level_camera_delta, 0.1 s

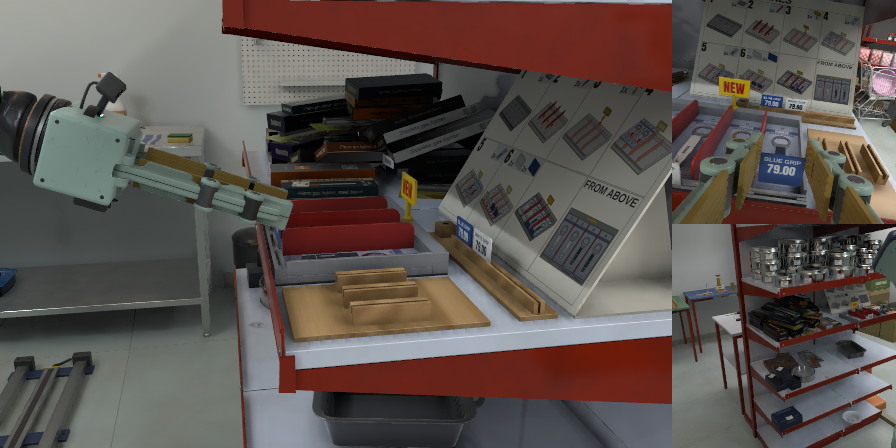R -82 188 701, 93 34 16, 17 -1 -99, 48. Base. Camera 599, 0 29 96, 100 0 0

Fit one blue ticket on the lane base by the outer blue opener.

R500514501500499501490 B500500500
